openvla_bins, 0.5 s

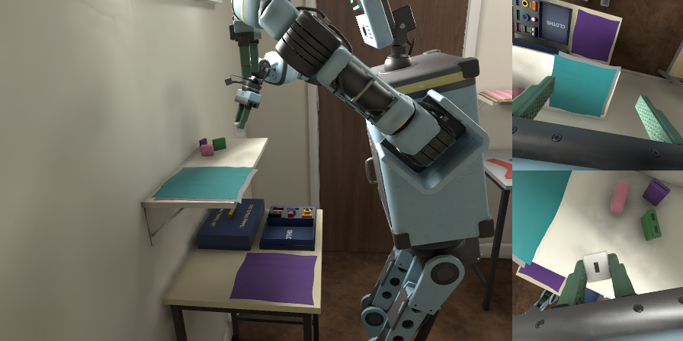R -60 -165 1343, -31 94 15, -43 -28 86, 29. L -12 -259 964, 8 93 35, -17 36 -92, 110. Base. Camera 751, -8 -93 -35

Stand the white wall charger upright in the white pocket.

188 115 164 132 189 157 62 128 128 128 128 128 128 255 128 128 128
